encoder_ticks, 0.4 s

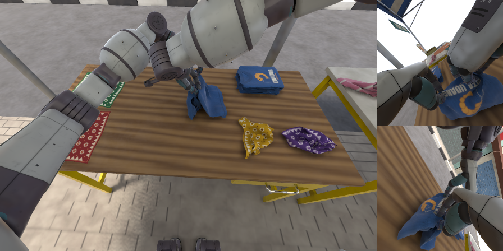R joints 133 15 -124 109 61 -86 91, 693 -28 956, -2 -48 -88, 100 -5 0, 0, tips 20 51 151, 31 71 154, 5 70 154. L joints 85 21 -50 69 97 -75 -60, 820 -34 956, -1 -26 -96, 5 96 -26, 0, tips 25 -51 152, 28 -72 155, 6 -67 153. Torso joints 462. Base. Head 0 56. Camera 196 0 1408, 56 0 -83, 0 -100 0
3560,2222,642,3286,2744,1064,3084,0,20,51,151,31,71,154,5,70,154,3015,2282,1483,2838,3153,1193,1368,0,25,-51,152,28,-72,155,6,-67,153,462,0,0,2048,2047,2685

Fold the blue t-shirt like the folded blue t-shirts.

3531,2188,671,3254,2747,1029,3076,0,24,71,143,29,53,147,7,64,151,3005,2306,1498,2842,3166,1180,1347,0,24,-71,143,29,-52,147,7,-61,150,460,0,0,2048,2047,2685
